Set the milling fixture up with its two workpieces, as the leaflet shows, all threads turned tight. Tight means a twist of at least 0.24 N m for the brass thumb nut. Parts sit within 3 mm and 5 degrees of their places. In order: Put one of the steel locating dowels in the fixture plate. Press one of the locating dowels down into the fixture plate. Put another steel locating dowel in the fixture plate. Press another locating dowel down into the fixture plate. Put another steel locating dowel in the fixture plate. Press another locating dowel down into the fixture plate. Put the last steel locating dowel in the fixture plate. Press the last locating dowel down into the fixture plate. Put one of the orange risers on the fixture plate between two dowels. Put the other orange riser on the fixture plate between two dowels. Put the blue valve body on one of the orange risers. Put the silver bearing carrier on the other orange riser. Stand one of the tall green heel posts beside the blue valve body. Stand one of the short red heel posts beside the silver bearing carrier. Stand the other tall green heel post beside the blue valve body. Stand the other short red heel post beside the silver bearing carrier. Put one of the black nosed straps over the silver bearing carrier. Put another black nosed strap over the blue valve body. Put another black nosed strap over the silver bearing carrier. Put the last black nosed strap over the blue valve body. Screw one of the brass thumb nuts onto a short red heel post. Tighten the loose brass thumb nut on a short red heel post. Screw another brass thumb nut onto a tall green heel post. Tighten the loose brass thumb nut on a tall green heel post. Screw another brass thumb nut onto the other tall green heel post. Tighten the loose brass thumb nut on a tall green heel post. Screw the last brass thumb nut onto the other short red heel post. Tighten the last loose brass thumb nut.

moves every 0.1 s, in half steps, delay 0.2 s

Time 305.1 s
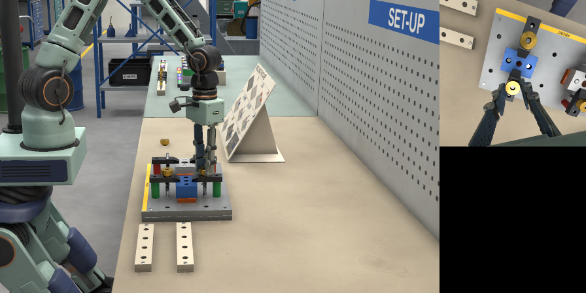C516 R493620629501600500449500586031e430493656

R498500501501602502500e506530548
R498500501500562500500
R498500501498522501500
hold
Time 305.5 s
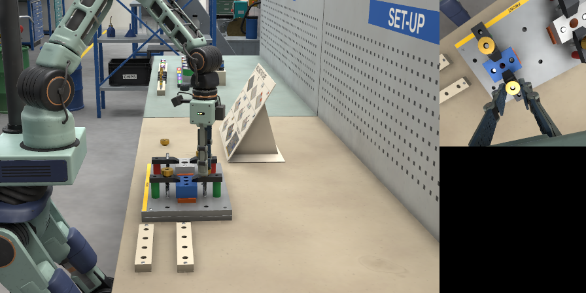C516 R493620629501600501527499596031e431498666

hold
R498500501500488500510
R498500501500472500500
R500500500500450500500
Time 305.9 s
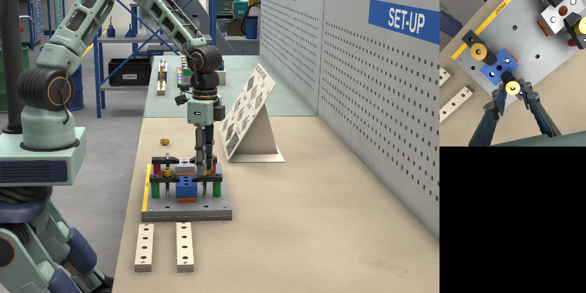C516 R493620629501600500537500593031e431499668

R502500499500430500500
R501500497500414500500
R500500500500402500500
R500500500500396500500
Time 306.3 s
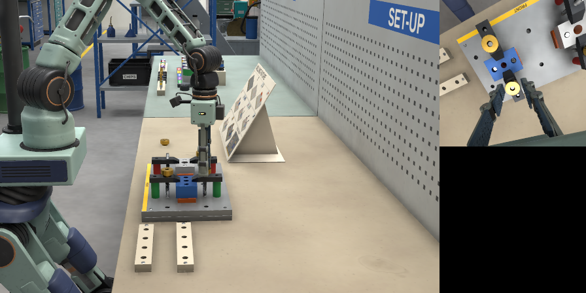C516 R493620630501600500502500600041e431496663

R500500500500396500500
R500498500500396500500
R500498500500396500500
R502500499500396500500
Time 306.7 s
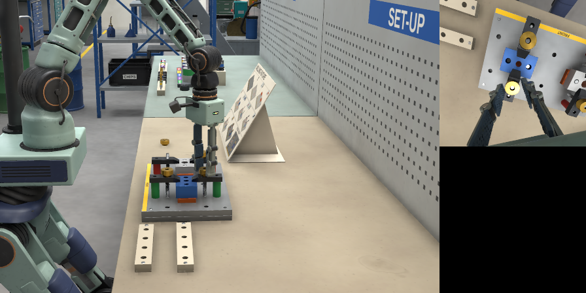C516 R493620629500600500433500574041e431492654

R500500500500396500500
R500500500500396500500
R500500500500396500500
R500500500500394500500
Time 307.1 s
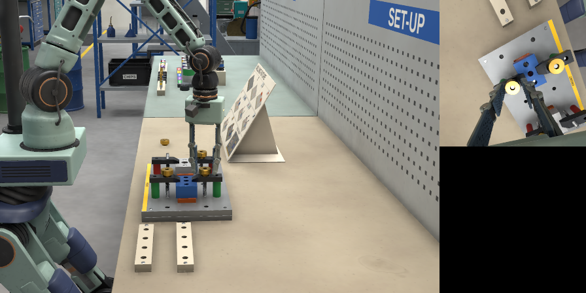C516 R493620629500600500400500504041e430490647

R500500500500396500500
R500500500500396500500
R500500500500398500500
R500500500500398500500
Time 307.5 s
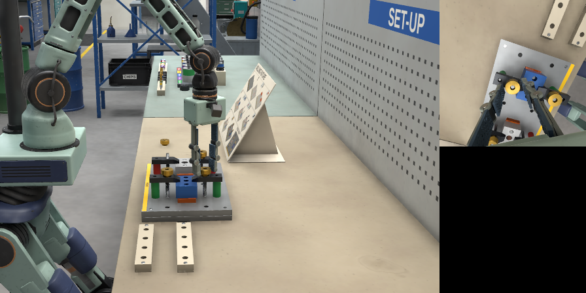C516 R493620629501600500427500432041e430488641

R500500500500398500500
R500500500500396500500
R500500500500396500500
R500500500500396500500
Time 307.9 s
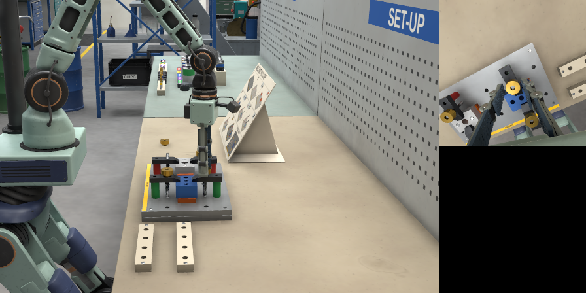C516 R493620629501600500496500400041e430487635

R500500500498394501500e503500488
R502498499498398501500
R500500500500396500500
R500500500500398500500
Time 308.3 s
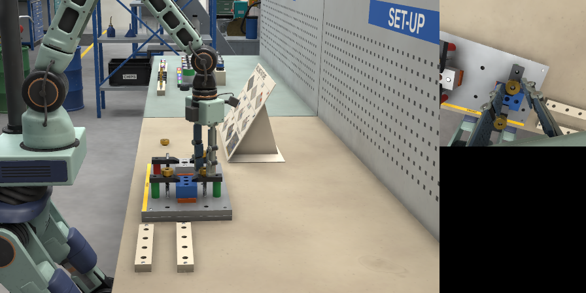C516 R493620629501600500568499427041e430487631

R500500500500402500500
R500500500500440500500
R500500500
R500500500500498500500
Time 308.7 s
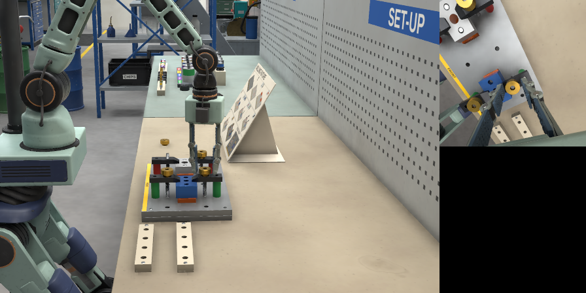C516 R493620629501600500600499495041e430487627

hold
R500500500500502500478
R500500500500512500500
R500500500500524500500
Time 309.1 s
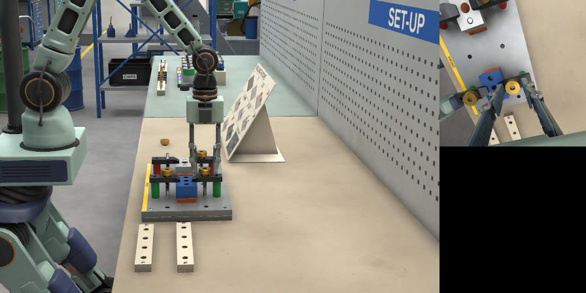C516 R493620629501600500600499504041e430487626

R500500500500544500500
R500500500500564500500
R500500500500580500500
R500500500500590500500
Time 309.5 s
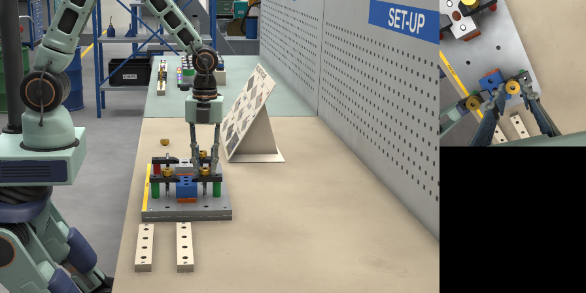C516 R493620629501600500599499485030e430487627

R500500500500596500500
R500500500500596500500
R500500500502598499500
R500500500502598499500
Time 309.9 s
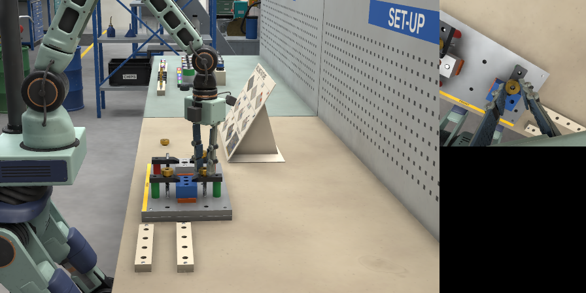C516 R493620629500600500569500428030e430487631

R500500500500596500500e500502527
R500500500500596500500
R500500500500596500500
R500500500500598500500
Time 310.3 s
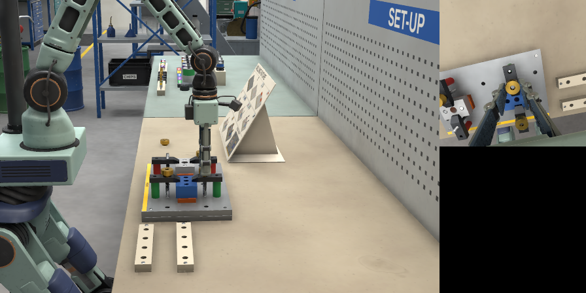C516 R493620629501600500502500400030e430487636

R500500500500598500500
R500500500500598500500
R500500500500596500500
R500500500500594500500
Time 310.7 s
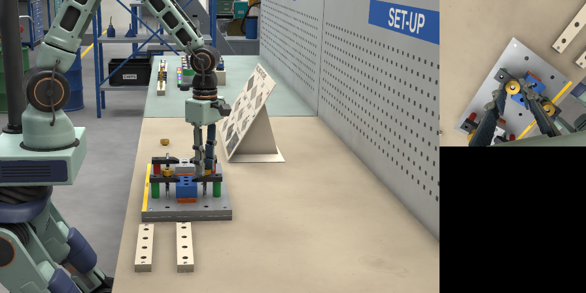C516 R493620629500600500435500424030e430488640

R500500500500582500500
R500500500500572500500
R500500500500566500500
R500500500500564500500
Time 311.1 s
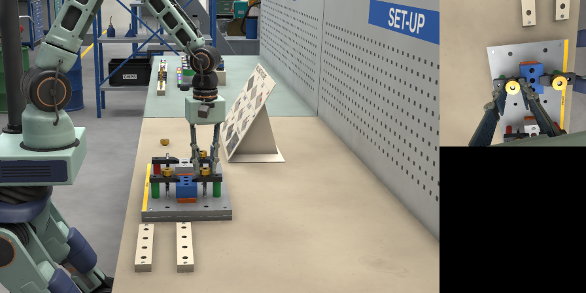C516 R493620629500600500402500483030e430489645

R500500500500564500500
R500500500500494500500
R500500500500468500500
hold
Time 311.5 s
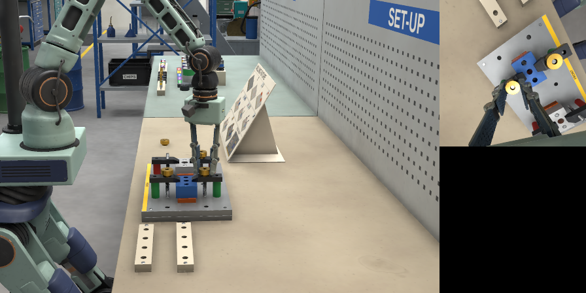C516 R493620629501600500405501530030e430490649

hold
hold
R500500500500512500500
R500500500500522500500
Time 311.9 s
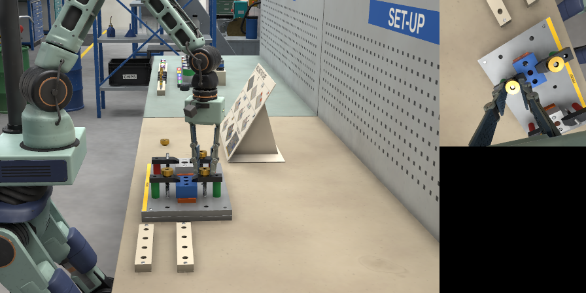C516 R493620630501600500402501518030e430490647

R500500500500520500500
hold
hold
R500500500500504500517
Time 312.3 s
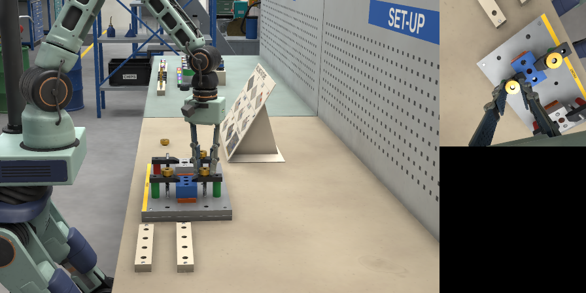C516 R493620630501600500404501527030e430490648

hold
hold
R500500500
hold
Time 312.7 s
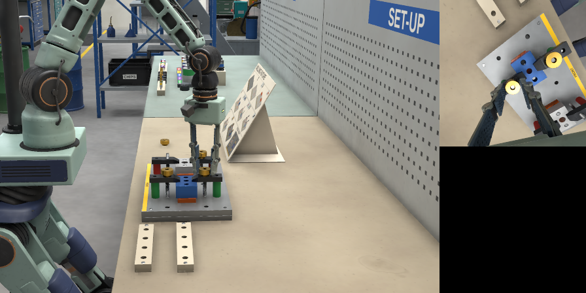C516 R493620629501600500404501528036e430490648

hold
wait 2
R499476503500500500506
R497454508
R490456529500496500500
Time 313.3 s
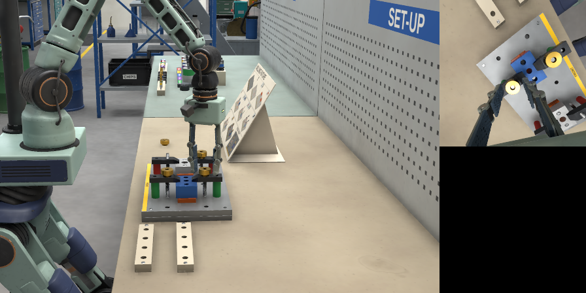C516 R493619629500600500404500529047e430490648

R486472554500492500500
R479486577498482501500
R475496590498472501500
R475502590500468500500
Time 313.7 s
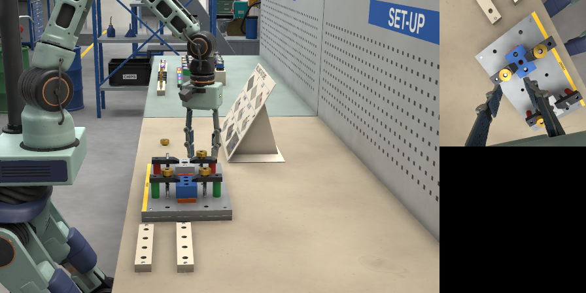C516 R490611638501600500403501524053e423486647

R477504585501466502500
R475506586501462502500
R477506585502462499500
R477506585502464499500
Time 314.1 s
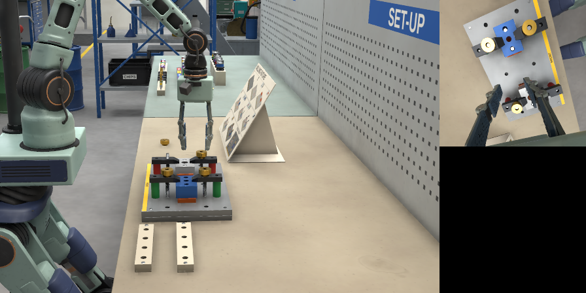C516 R485611658500600500400500499053e417485650

R478506582500466500500
R478506582501464502500
R476506583501464502500
R478508582502464499500
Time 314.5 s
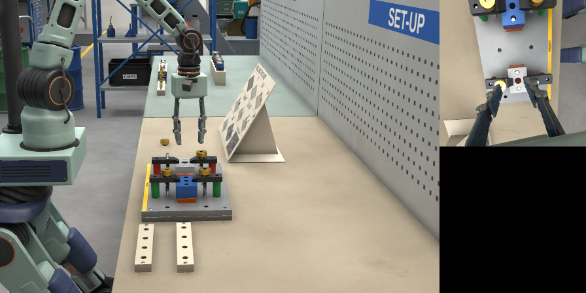C516 R480613676501600499404500471053e415486655

R477510585502462499500
R477512585500464500500
R477514585500464500500e498518541
R478516582501464502500
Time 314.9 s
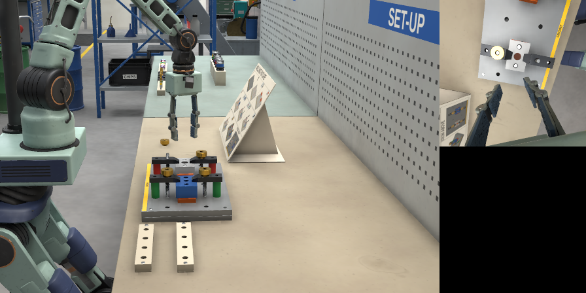C516 R475615695501600500416501446053e415488661

R478518582503464501500
R478518582502464499500
R477516580502464499500
R476516583500464500500
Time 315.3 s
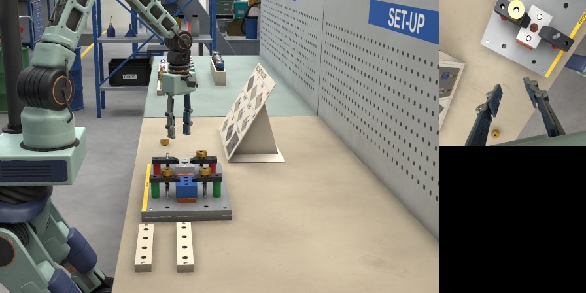C516 R470618713500600500434500425053e415493670

R478516582500464500500
R478516584502464499500
R477516585503464501500
R476518583501464502500
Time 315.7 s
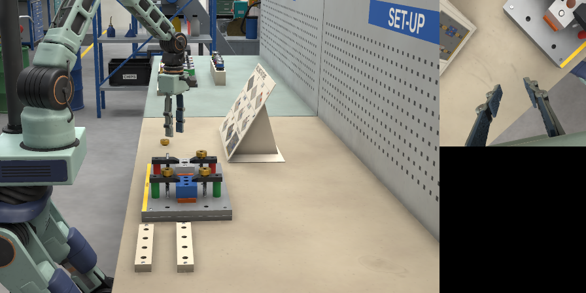C516 R464622731501600499457500410053e416499678

R478518582500464500500
R478516582502464499500
R477516585502464499500
R476520587502468499500
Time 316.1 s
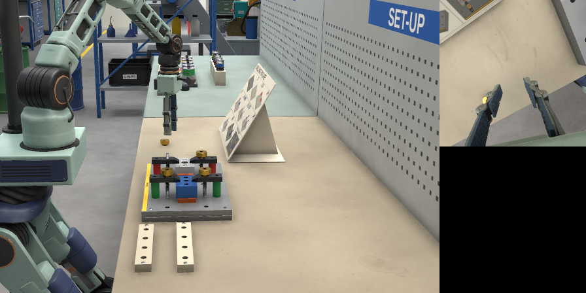C516 R459626750500600499483499401053e418507687

R474524588502474499500
R479526570502484499500
R488528548
R496518524503498501500
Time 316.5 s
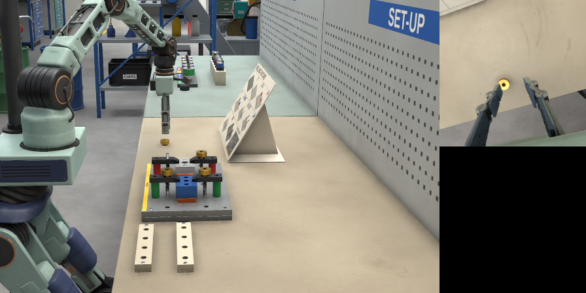C516 R454630768501600500506500400053e418519697

hold
R500498500
hold
R500504500
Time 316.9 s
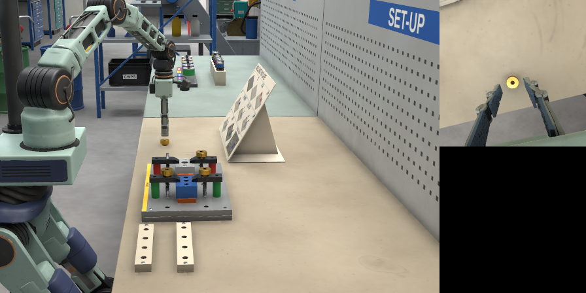C516 R453633773500600500507500400053e419525701

R499520503
R497536504
R498542501
R500534500
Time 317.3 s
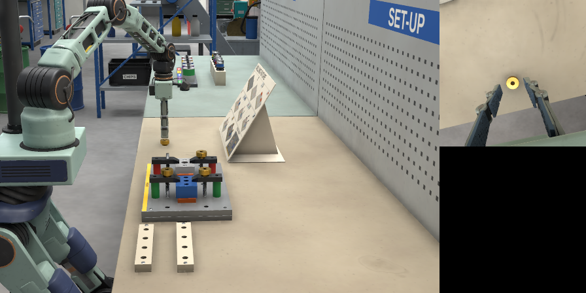C516 R453635773500600501507500400053e419526701

R500518500
hold
R500500500
R500500500499500498466
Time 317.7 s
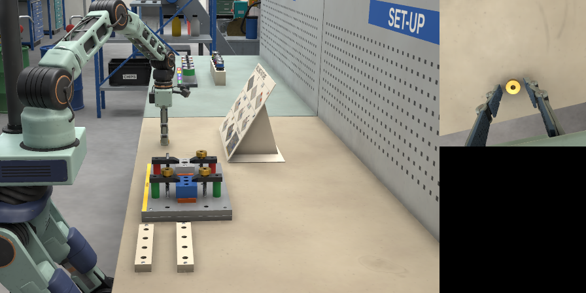C516 R452642773500600500507500400053e419529703

hold
hold
hold
hold
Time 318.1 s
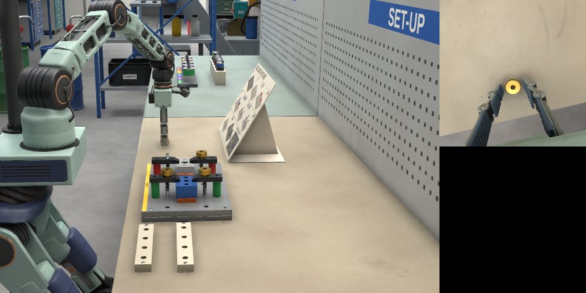C516 R452642773501600500507500400047e419530703

hold
hold
hold
R502478490
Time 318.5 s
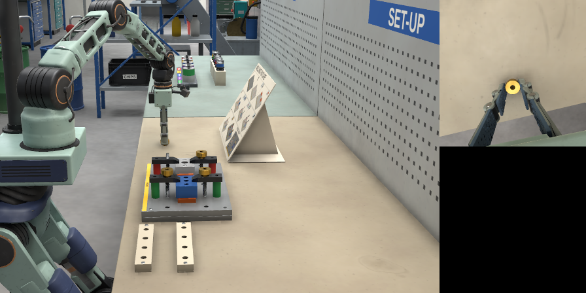C516 R452642773501600500507500400030e419530703

R503456474501498502500
R508450447501488502500
R508462425498478501500
R510472415498470501500
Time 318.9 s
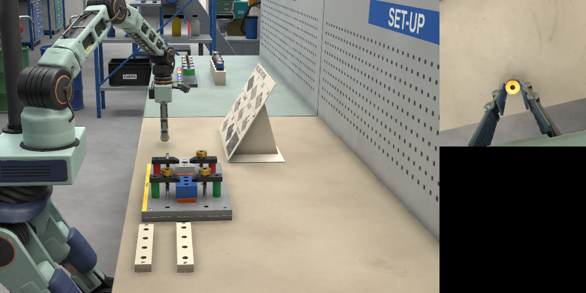C516 R453636769501600501509501400030e419525701

R509476413498466501500
R511478412498464501500
R511478412497464499500
R510478415498464501500
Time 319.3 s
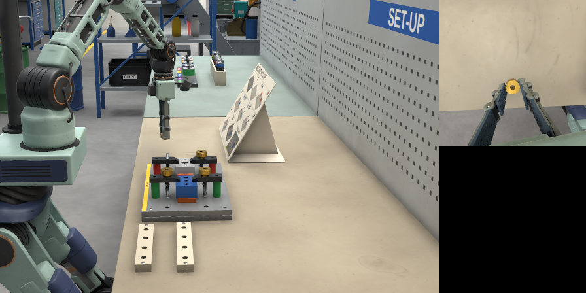C516 R455630751501600501532501405030e420510689

R510478415498464501500
R510478415498464501500e497460444
R510478415498464501500
R510478415498464501500
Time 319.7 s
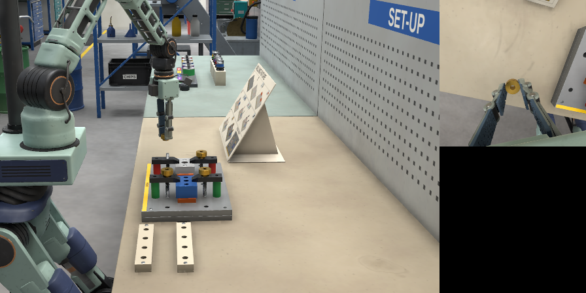C516 R457626732501600501557500418030e422499676

R511478412498462501500
R509478413498464501500
R510480415500464500500
R510478415500464500500
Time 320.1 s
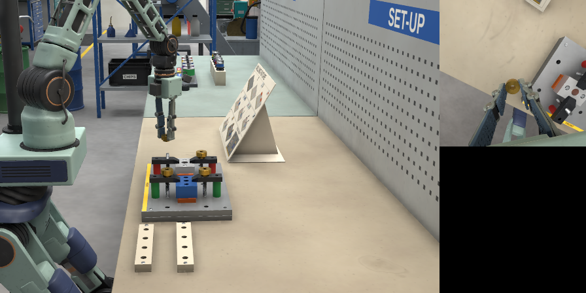C516 R459621713501600501577500436030e421491663

R510478415498464501500
R510478415497464499500
R512482414497464499500
R511486417498470501500
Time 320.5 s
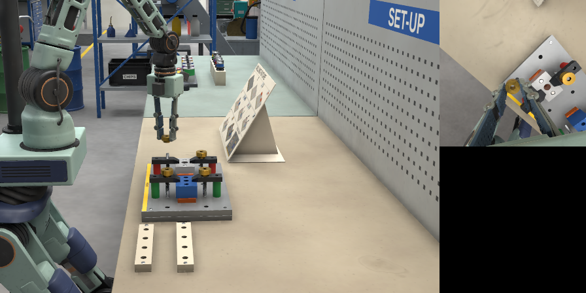C516 R462616694501600502591500460030e417485650

R508494425498476501500
R505510446498486501500
R503524470
R502520486
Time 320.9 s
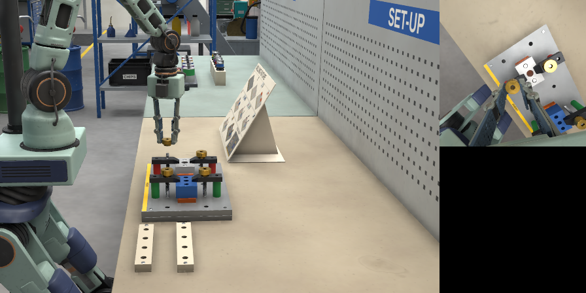C516 R464614677501600502598500479030e413482640

hold
hold
R501500502
R501500502500498500500
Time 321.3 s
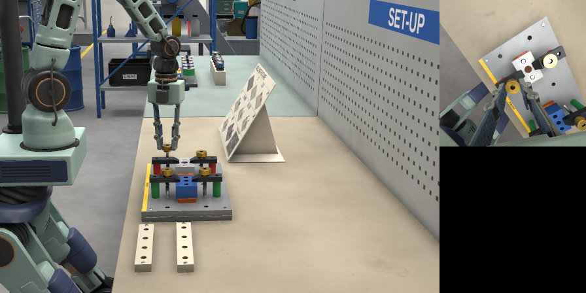C516 R464617674500600501598500480030e415482640

R500502504
R500506504
R500508504
R501508502
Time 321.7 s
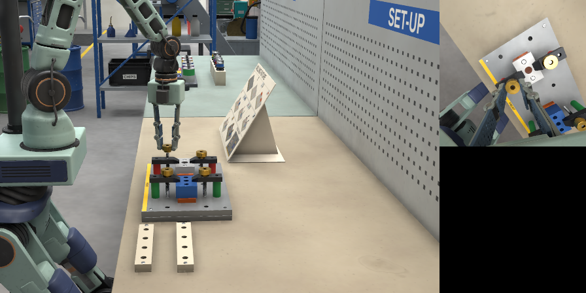C516 R464618675500600501598500481030e415483640

R500508500
R499508498
R500508500
R500510500
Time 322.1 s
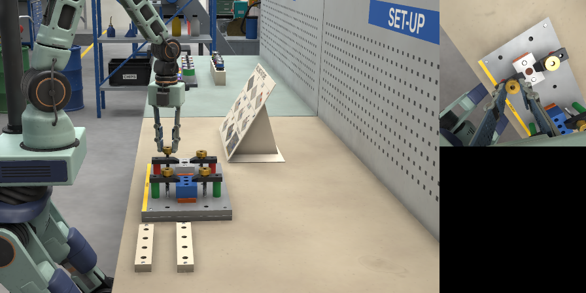C516 R464620675500600501598500481030e416483641

R500510500
R500508500
R500500500
hold
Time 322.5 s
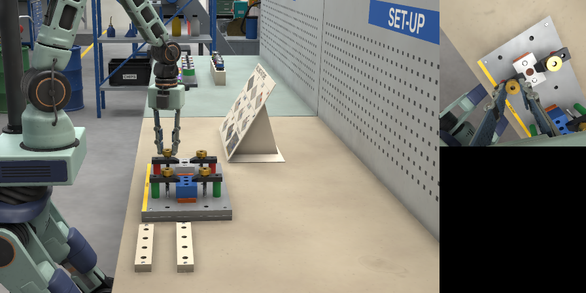C516 R464621675500600501598500481030e418484642

hold
hold
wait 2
R500500500500544500500
R500500500502588499500
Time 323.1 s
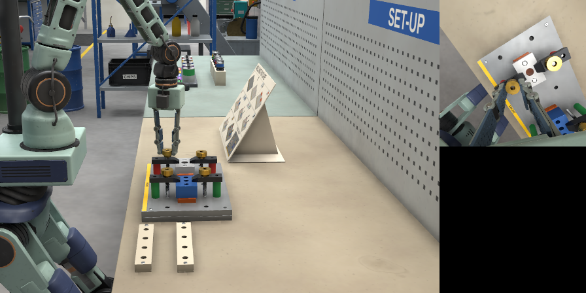C516 R464621675500600501598500481030e418484642

R500500500502606499500
R500500500500606500500
R500500500501608502500
R500500500503606501500
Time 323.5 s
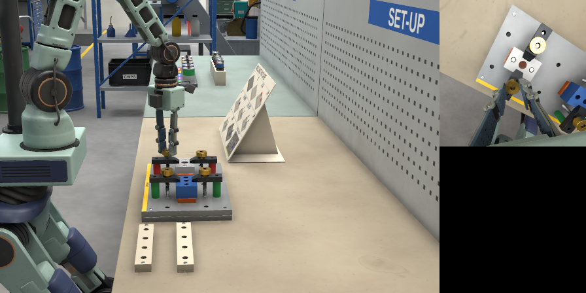C516 R464621675501600501568500427030e416483643

R500500500503606501500
R500500500503608501500
R500500500503608501500
R500500500503608501500
